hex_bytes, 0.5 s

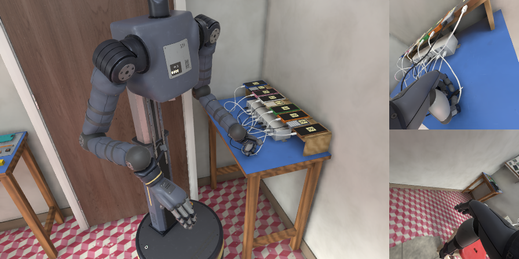R -89 661 548, 0 100 0, 88 0 -48, 96, tips 15 -12 123, 21 106 124, 4 106 125, -13 107 122, -28 104 102. L 241 834 1046, 4 100 5, -63 6 -77, 3, tips 17 -34 105, 18 -61 108, 6 -43 74, -10 -40 66, -21 -39 60. Base. Camera 830, -3 54 84, 100 5 0

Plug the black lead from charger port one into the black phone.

800800800800800800000800800800800800800800800800800800800800800800800800800800800800FFF8017E180980984C7FB800800800800800800800800800800800800
